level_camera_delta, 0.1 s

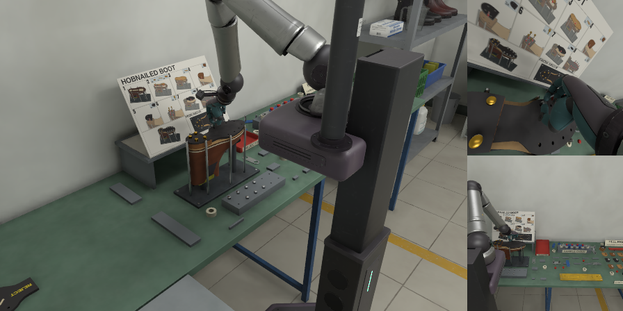R -74 619 1315, -1 100 3, -45 -3 89, 1, tips 17 34 106, 19 56 108, 7 44 66, -10 42 59, -21 41 53. Base. Camera 846, 0 49 87, 100 0 0

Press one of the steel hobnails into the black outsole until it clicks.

R501508499500500500499t504525482i506476481m500501498r500501497l500501498
